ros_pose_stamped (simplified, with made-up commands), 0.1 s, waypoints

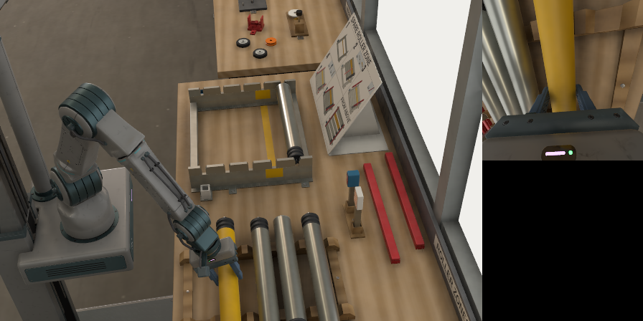R 425 -269 50, 30 -1 -95, -95 7 -30, 50. Base. Camera 409 -1333 1367, 5 75 -66, 99 -13 -7
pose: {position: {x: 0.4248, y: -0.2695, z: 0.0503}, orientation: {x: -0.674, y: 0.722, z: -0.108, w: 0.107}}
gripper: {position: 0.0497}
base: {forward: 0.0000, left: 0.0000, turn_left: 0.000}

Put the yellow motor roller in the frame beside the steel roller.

pose: {position: {x: 0.4294, y: -0.2569, z: 0.1167}, orientation: {x: -0.673, y: 0.722, z: -0.116, w: 0.108}}
gripper: {position: 0.0393}
base: {forward: 0.0000, left: 0.0000, turn_left: 0.001}
